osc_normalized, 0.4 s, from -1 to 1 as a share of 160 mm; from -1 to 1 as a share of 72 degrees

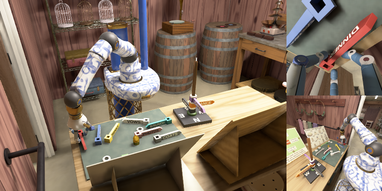R 395 -399 34, -26 -1 -97, 13 -99 -2, 44, tips 0 -25 147, 23 13 147, -34 19 146. Base. Camera 1335 -412 731, -82 32 -48, 38 92 -4

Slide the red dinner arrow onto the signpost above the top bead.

[0.000, 0.004, -0.011, 0.000, 0.000, 0.000, 0.40, 0.000, 0.012, 0.011, -0.013, -0.007, 0.003, 0.015, -0.006, 0.003, 0.000, 0.000, 0.000]
